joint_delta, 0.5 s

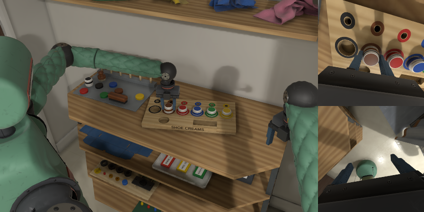R joints 70 48 -52 107 -97 115 -127, 752 -289 1080, 0 0 -100, 0 -100 0, 110. L joints 79 60 -89 105 82 -82 93, 753 364 850, 0 0 -100, 73 -68 0, 46. Torso joints 644. Camera 101 -636 1773, 41 68 -61, 84 -54 -5

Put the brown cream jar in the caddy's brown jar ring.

L494499499497496505499510
